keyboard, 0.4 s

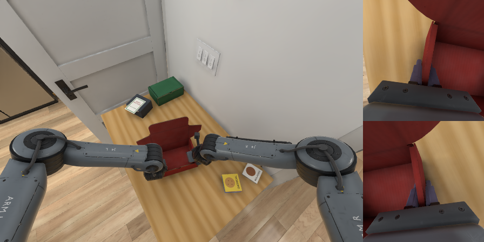R 62 752 310, -13 92 38, 96 1 29, 16. L -127 750 251, -12 91 39, 96 0 29, 13. Base. Head 4 55. Camera 771, 0 82 58, 100 0 0

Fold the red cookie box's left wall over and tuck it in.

R> d3 r19 s2 e2 x8 L> r4 w7 e2 x6
